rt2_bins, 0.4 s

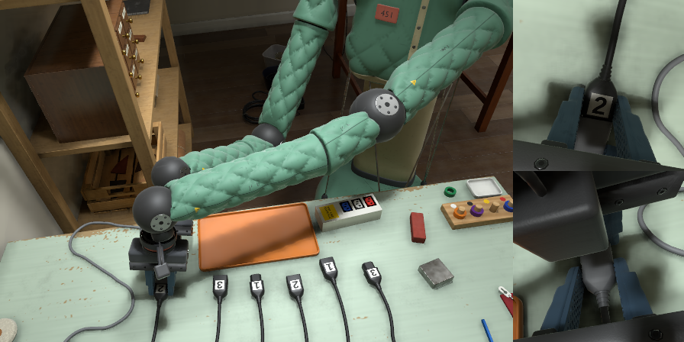R 996 -277 22, 75 31 -58, 47 -87 14, 31. L 1038 -255 21, 27 -2 -96, 47 -87 15, 29. Camera 1317 168 799, -61 -36 -70, -46 89 -6

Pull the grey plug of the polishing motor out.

0 117 122 129 129 129 129 255 129 129 129 128 128 128 255
